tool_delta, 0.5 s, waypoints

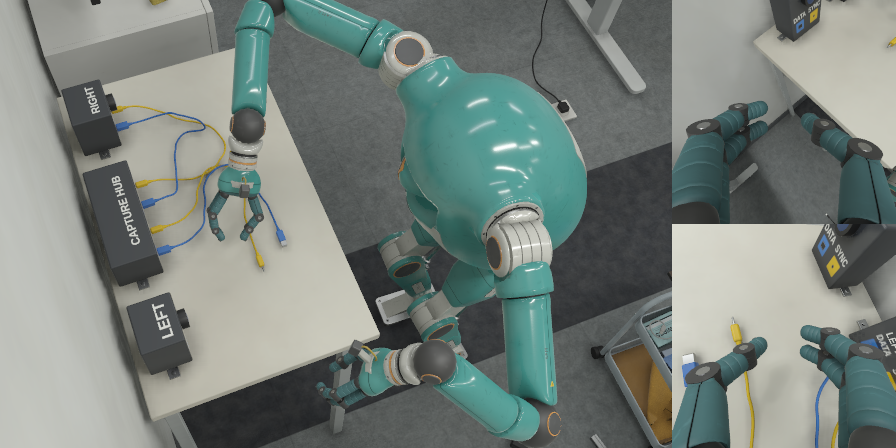R -171 1540 812, -15 72 -68, -95 -29 -10, 33, tips 0 -26 146, 12 25 146, -12 24 147. L 40 1451 465, -71 70 9, 33 21 92, 34, tips 0 26 146, 12 -24 147, -12 -24 147. Base. Camera 1621, 3 88 48, 100 -3 0

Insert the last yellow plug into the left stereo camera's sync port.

R498451508542518465501t500500500i500500500m500501500 L500500500500500500501t500500500i500500500m500500500 B500500500
